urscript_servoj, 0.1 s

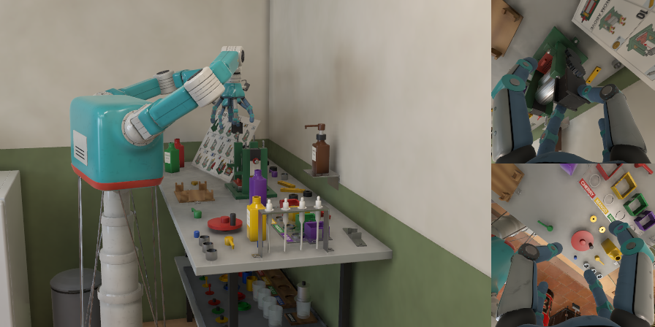R joints 122 97 -86 120 126 -103 156, 310 -351 347, -1 -1 -100, -27 -96 1, 46, tips 0 -28 123, 66 0 123, 0 31 124, -66 0 123. L joints 100 39 -71 78 -82 84 135, 543 64 270, 20 -19 -96, 31 94 -12, 24, tips 0 17 122, 66 0 123, 0 -20 129, -66 0 123. Torso joints 457. Base. Camera -661 -2252 646, 46 86 -21, 88 -47 0
servoj([2.1239, 1.6891, -1.5088, 2.0971, 2.1904, -1.8016, 2.7267]) # right
rq_move(162) # right
set_thumb([0.000, -0.028, 0.123]) # right
set_index([0.066, 0.000, 0.123]) # right
set_middle([0.000, 0.031, 0.124]) # right
set_ring([-0.066, 0.000, 0.123]) # right
servoj([1.7531, 0.6724, -1.2326, 1.3591, -1.4299, 1.4635, 2.3486]) # left
rq_move(206) # left
set_thumb([0.000, 0.017, 0.122]) # left
set_index([0.066, 0.000, 0.123]) # left
set_middle([0.000, -0.020, 0.129]) # left
set_ring([-0.066, 0.000, 0.123]) # left
set_torso([0.457])
set_base([0.000, 0.000, 0.0000])

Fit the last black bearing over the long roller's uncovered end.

servoj([2.1240, 1.6880, -1.5087, 2.0966, 2.1914, -1.8015, 2.7276]) # right
set_thumb([0.000, -0.027, 0.123]) # right
set_middle([0.000, 0.032, 0.124]) # right
servoj([1.7840, 0.5628, -1.2294, 1.1806, -1.4221, 1.4664, 2.2871]) # left
rq_move(236) # left
set_thumb([0.000, 0.007, 0.118]) # left
set_middle([0.000, -0.004, 0.122]) # left
